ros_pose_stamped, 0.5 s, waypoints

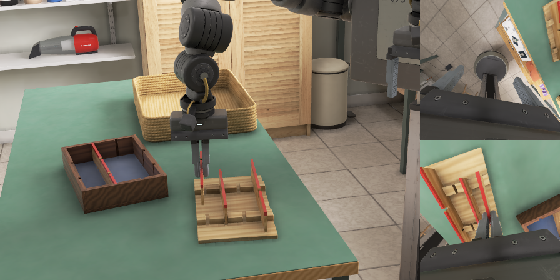R 592 -252 930, 1 1 -100, 65 -76 0, 5. L 372 106 1087, 0 0 -100, 0 -100 0, 110. Base. Camera 1557 596 1511, -71 -60 -37, -63 77 -4
right_pose: {position: {x: 0.5920, y: -0.2518, z: 0.9296}, orientation: {x: -0.938, y: -0.345, z: -0.004, w: 0.002}}
right_gripper: {position: 0.0050}
left_pose: {position: {x: 0.3723, y: 0.1064, z: 1.0871}, orientation: {x: 1.000, y: 0.001, z: 0.000, w: 0.000}}
left_gripper: {position: 0.1100}
base: {forward: 0.0000, left: 0.0000, turn_left: 0.000}

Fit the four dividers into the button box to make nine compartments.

right_pose: {position: {x: 0.6179, y: -0.3725, z: 0.9733}, orientation: {x: -1.000, y: 0.016, z: -0.025, w: 0.000}}
right_gripper: {position: 0.0000}
left_pose: {position: {x: 0.3720, y: 0.1064, z: 1.0873}, orientation: {x: 1.000, y: 0.001, z: 0.000, w: 0.000}}
base: {forward: 0.0001, left: 0.0000, turn_left: 0.000}
